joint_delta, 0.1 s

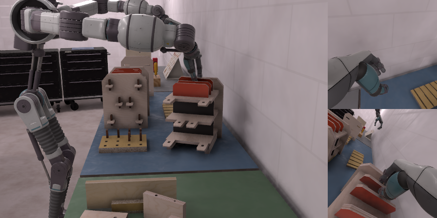R joints 99 60 -93 54 143 -67 -89, 800 -542 298, 22 17 -96, 37 90 24, 4, tips 21 45 153, 34 70 155, 9 70 155. L joints 129 59 -122 85 118 -38 22, 812 356 416, -1 -47 -88, -100 2 -1, 42, tips 21 -27 153, 34 -89 154, 9 -89 154. Torso joints 543. Base. Camera 549 -2011 565, 7 96 -26, 100 -7 -1

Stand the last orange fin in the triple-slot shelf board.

R519490482505459499524496t502514496i499494498m499493497 L500500500500500500500501t500500500i500500500m500500501 B500500500
